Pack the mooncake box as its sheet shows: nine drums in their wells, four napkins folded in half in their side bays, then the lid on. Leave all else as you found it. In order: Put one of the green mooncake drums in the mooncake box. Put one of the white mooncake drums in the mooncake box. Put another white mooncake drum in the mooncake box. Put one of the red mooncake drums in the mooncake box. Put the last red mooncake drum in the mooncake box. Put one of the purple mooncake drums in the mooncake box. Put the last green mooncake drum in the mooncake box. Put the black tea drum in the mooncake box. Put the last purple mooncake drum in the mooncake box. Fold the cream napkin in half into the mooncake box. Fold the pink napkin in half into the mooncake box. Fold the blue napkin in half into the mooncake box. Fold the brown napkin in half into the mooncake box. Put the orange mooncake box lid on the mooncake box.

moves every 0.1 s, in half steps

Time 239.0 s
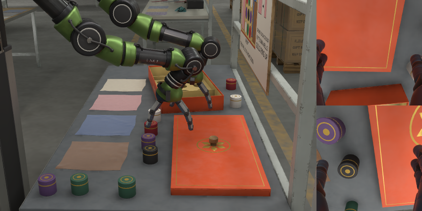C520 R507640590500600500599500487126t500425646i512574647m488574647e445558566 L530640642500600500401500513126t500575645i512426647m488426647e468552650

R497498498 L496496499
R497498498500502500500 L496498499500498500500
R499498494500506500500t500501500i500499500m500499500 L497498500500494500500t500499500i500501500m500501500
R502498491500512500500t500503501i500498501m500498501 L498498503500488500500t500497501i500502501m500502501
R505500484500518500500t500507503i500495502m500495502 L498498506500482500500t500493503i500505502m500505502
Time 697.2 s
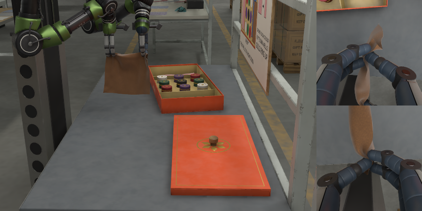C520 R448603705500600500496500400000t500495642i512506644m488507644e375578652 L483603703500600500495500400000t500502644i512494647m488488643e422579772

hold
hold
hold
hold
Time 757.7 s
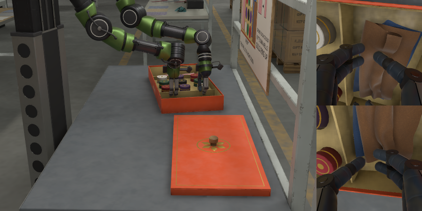C520 R515652718498598522510522403012t500485645i512514646m488515646e440568671 L551652720498598521511522403012t500514645i512485647m488486647e471570752

R496522505t500501500i500499500m500498500 L495524504t500500501i500501500m500501500
R496524502503500500500t500504498i500497499m500498499 L496524502503500500500i500500501
R497524500t500497501i500501501m500500501 L497524500t500505502
R497526500 L497524500
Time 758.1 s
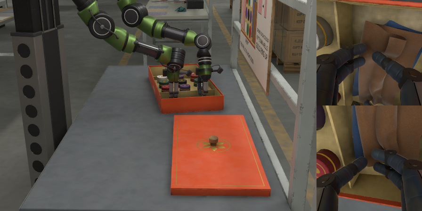C520 R515656718498597524510524404006t500489644i512512646m488513646e443566672 L551656721497597524511524404010t500513646i512487647m488487647e473569751

R497524500t500496502i500502501m500501501 L497524500i500499500m500499500
R498522499t500498501 L497522500498500499500t500501500
R497518498497500500500t500496500i500504500m500503500 L498520499t500503500i500497500m500497500
R498512496494500498500t500497500i500503500 L498514496496500499500
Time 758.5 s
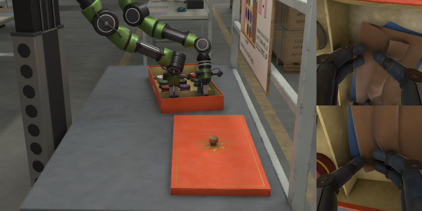C520 R515660718498597524510524403012t500485646i512514646m488514647e447563673 L551660721497597523511524403012t500515645i512486647m488486647e475568751

R496506495491500498500t500496500i500504500m500504500 L498508496493500500500t500504500i500496500m500496500
R496502495491500498500t500496500i500504500m500504500 L498502493488500499500t500504500i500496500m500496500
R496500495488500499500t500496500i500504500m500504500 L498498493488500499500t500504500i500496500m500496500
R496500495488500499500t500496500i500505500m500505500 L498498493488500499500t500505500i500495500m500495500
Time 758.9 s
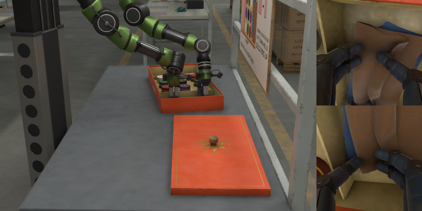C520 R515662717498598519511519402021t500480645i512518646m488518647e446563673 L551662720498598519511519402021t500520645i512482647m488482647e475568751

R499498494488500499500t500496500i500504500 L498498493488500499500
R498500493488500499500t500495500i500506500m500505500 L498500493488500499500t500505500i500495500m500495500
R499498494488500499500i500504500 L498500493488500499500i500496500m500496500
R498498493488500499500t500495500i500505500m500505500 L498500493488500499500t500505500i500495500m500495500
